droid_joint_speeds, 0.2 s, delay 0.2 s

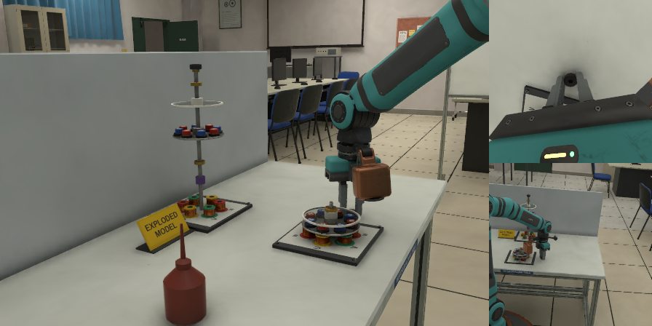R joints 30 -6 128 0 57 -156, 472 -237 16, 0 0 -100, -81 -59 0, 23. Camera 152 695 358, 53 -82 -23, -84 -54 -2

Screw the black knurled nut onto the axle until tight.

[-0.01, -0.04, -0.05, 0.00, 0.09, -0.01, 0.85]
